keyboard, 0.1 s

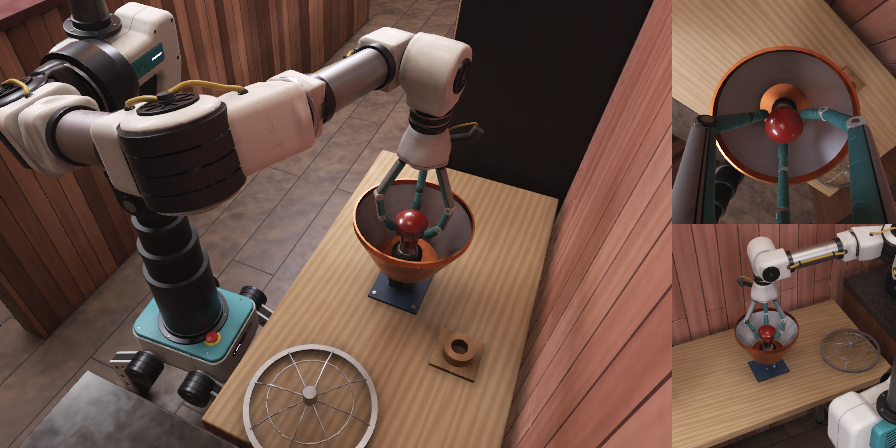R 137 617 618, 0 100 0, -29 0 -96, 56, tips 0 -33 199, 29 18 199, -31 16 199. Camera 793, 0 71 70, 100 0 0

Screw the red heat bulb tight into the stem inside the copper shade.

> f1 q12 z3 middle 0 1 0
